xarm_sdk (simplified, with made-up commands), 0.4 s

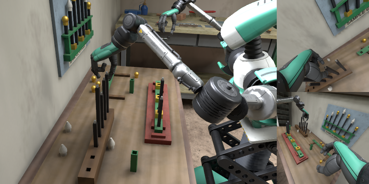R 426 -394 279, 2 42 -91, 84 49 24, 43, tips 15 18 124, 24 75 126, 6 76 125, -10 41 66, -21 39 60. L 661 169 250, 0 -5 -100, -100 -1 0, 13, tips 15 -27 125, 15 -67 125, 6 -43 74, -10 -40 66, -22 -39 59. Base. Camera 497 935 615, 5 -88 -48, -100 -8 5
right.set_servo_cartesian([426.5, -394.4, 278.6, 165.1, -20.2, 125.5])
right.set_gripper_position(377)
right.move_thumb(14.9, 17.9, 124.0)
right.move_index(24.0, 75.5, 125.7)
right.move_middle(6.2, 75.5, 125.1)
right.move_ring(-9.7, 40.5, 65.9)
right.move_little(-21.2, 39.0, 59.5)
left.set_servo_cartesian([661.2, 169.0, 250.4, -179.8, -3.0, -89.7])
left.set_gripper_position(116)
left.move_thumb(14.6, -26.9, 124.8)
left.move_index(14.9, -66.8, 125.1)
left.move_middle(6.1, -43.2, 74.2)
left.move_ring(-10.0, -40.0, 65.8)
left.move_little(-21.7, -38.7, 59.2)
base.move(0.0, 0.0, 0.0)

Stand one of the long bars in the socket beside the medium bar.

right.set_gripper_position(379)
right.move_thumb(15.0, 17.8, 124.0)
right.move_index(23.9, 75.5, 125.7)
right.move_middle(6.2, 76.1, 125.1)
right.move_ring(-9.8, 40.6, 65.4)
right.move_little(-21.0, 38.9, 59.6)
left.set_servo_cartesian([661.8, 168.8, 217.9, -179.9, -3.0, -89.2])
left.set_gripper_position(115)
left.move_thumb(14.7, -26.8, 124.8)
left.move_index(14.7, -66.4, 125.0)
left.move_middle(5.7, -43.6, 73.9)
left.move_ring(-10.1, -40.1, 65.5)
left.move_little(-21.4, -38.7, 59.2)
base.move(0.1, 0.0, 0.0)
